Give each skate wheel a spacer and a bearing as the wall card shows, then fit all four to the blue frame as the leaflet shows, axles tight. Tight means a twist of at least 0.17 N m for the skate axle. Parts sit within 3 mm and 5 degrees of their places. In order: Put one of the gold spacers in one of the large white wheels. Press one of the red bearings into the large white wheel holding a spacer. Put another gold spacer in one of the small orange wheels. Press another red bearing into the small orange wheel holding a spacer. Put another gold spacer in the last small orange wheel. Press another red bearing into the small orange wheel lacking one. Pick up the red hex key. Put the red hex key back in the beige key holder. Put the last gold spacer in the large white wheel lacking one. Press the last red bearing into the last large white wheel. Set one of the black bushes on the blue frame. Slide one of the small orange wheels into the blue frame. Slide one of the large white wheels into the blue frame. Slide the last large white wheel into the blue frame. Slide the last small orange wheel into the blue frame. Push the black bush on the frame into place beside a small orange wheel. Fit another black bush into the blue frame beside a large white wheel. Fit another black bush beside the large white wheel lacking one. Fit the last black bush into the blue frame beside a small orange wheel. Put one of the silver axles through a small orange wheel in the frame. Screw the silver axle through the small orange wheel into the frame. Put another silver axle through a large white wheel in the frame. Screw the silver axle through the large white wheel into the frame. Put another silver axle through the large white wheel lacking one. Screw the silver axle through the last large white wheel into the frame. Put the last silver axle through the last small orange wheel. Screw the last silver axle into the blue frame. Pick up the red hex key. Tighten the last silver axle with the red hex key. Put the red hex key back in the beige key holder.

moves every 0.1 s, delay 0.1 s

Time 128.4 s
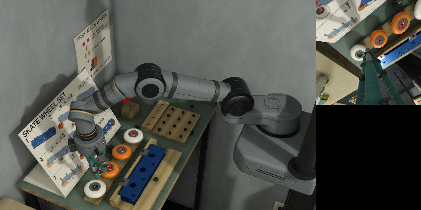C542 R453804500509599504530493595020e499705503

R494517491499505501500
R497510498499503501500
hold
hold
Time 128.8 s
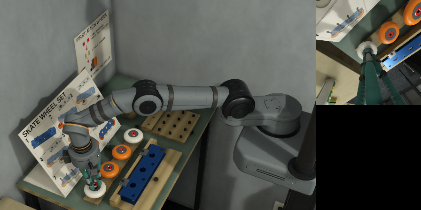C542 R450810494509600503537493592020e497715500

hold
hold
R500502500
R500503500
